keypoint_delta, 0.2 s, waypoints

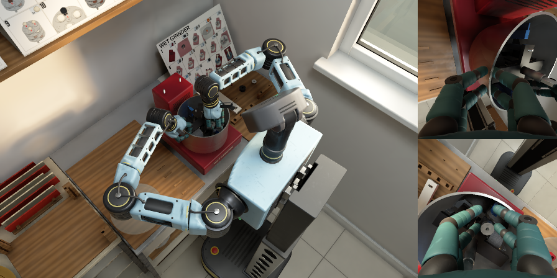R 42 1092 741, 19 98 -2, -13 0 -99, 16, tips 19 -15 131, 19 17 131, -19 19 132, -19 -20 132. L -88 1099 706, 32 89 33, 62 -46 63, 0, tips 19 8 131, 19 -6 130, -19 -7 130, -19 7 130. Base. Camera 1311, 1 85 52, 100 -1 0

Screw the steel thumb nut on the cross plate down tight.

R501500502500501466490501502t500507496i500488495m500485494r500516494 L500499500501499501501499501t500481490i500527483m500526484r500469477 B500500500
